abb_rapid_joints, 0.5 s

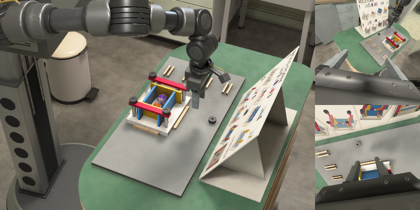R joints 107 5 -128 77 -57 24 -8, 598 -109 124, 0 0 -100, -14 -99 0, 43. L joints 50 74 -25 111 -67 21 -107, 510 370 295, 43 -68 -59, -85 -53 0, 110. Torso joints 808. Base. Camera 821 -1314 1246, -21 70 -68, 96 28 -1
T_ROB_R: MoveAbsJ [106.8,4.9,-127.9,77.4,-57.3,24.2,-8.1], vmax, fine, tool0;
T_ROB_R: g_MoveTo 43.3;
T_ROB_L: MoveAbsJ [49.6,74.2,-24.8,110.8,-67.1,21.0,-107.3], vmax, fine, tool0;
T_ROB_L: g_MoveTo 110.0;
Set_torso [807.8];
Set_base [0.0,0.0,0.0];

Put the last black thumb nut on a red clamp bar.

T_ROB_R: MoveAbsJ [99.3,-1.4,-129.4,61.2,-57.9,26.4,-71.1], vmax, fine, tool0;
T_ROB_L: MoveAbsJ [50.2,74.1,-24.8,110.8,-67.7,21.1,-107.1], vmax, fine, tool0;
Set_torso [804.8];
Set_base [0.1,0.0,0.0];
